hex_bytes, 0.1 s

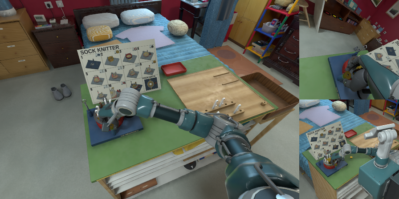R -168 549 356, -1 100 1, -88 -1 48, 21, tips 15 27 125, 24 63 126, 6 62 126, -9 40 66, -22 40 59. Base. Head -20 47. Camera 648, 0 73 68, 100 0 0

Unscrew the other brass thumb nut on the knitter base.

800800800800800800F588008427E67FF7E17F28097E27E68007F37F3800800800800800800800800
